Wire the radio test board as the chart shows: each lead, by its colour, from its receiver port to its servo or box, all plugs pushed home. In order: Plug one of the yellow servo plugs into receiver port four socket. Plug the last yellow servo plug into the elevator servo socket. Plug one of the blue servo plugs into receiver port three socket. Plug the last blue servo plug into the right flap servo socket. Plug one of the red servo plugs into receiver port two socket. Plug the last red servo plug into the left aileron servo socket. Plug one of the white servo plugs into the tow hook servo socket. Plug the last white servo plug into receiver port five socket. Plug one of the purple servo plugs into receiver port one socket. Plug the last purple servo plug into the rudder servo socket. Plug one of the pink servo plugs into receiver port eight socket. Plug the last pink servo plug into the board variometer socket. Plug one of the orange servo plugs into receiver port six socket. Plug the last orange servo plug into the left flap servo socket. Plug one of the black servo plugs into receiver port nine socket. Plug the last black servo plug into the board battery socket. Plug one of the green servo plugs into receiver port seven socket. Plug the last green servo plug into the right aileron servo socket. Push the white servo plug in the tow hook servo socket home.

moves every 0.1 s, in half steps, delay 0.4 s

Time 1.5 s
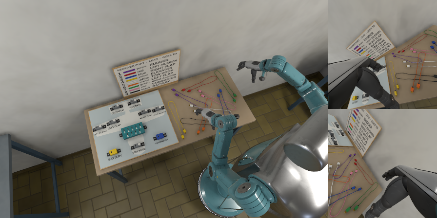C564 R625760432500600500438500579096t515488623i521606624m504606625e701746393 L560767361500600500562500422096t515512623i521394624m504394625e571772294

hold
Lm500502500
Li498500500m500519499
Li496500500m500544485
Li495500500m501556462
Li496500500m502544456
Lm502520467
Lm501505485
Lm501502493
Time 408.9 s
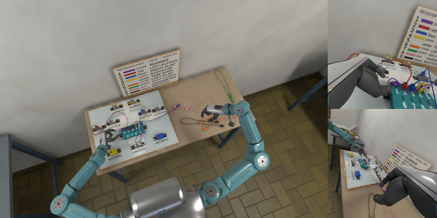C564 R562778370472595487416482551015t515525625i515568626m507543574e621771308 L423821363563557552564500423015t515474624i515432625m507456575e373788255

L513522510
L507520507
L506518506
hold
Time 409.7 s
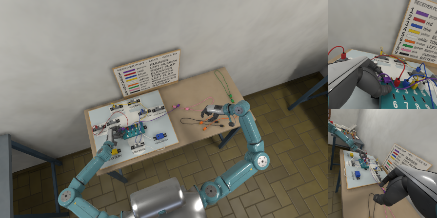C564 R563778370472595487416482551015t515525625i515568626m507543574e621771308 L430827369566557550561500420015t518474624i515432625m507456575e378793263

Lt495500500
Lt496498500i500502500
Lt497496500i500504500
hold
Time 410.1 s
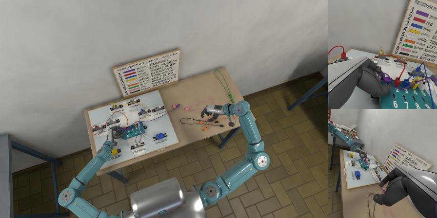C564 R563778370472595487416482551015t515525625i515568626m507543574e621771308 L430828369566557550560500420015t518474624i515432625m507456575e378794263

Lt498495500i500504500
Lt497494500i500499500
hold
L500506500499500502500t497494500
Lt497493499
Lt497493499
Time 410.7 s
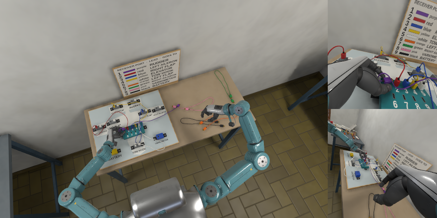C564 R563778370472595487416482551015t515525625i515568626m507543574e621771308 L430828369566557550561500420011t518471625i515434626m507456575e378794263

Lt497493499
Lt496494499
hold
Lt496495500
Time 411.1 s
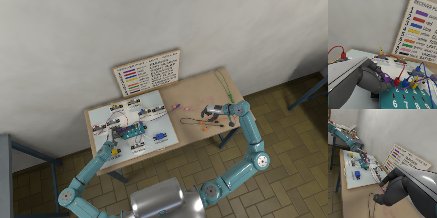C564 R563778370472595487416482551015t515525625i515568626m507543574e621771308 L430828369566557550560500420006t519466625i516433625m507456575e378793263

Lt497497498i500504499m500500499
Lt498491497i501509498m500500497
Lt498487494i502514496
Lm500500497
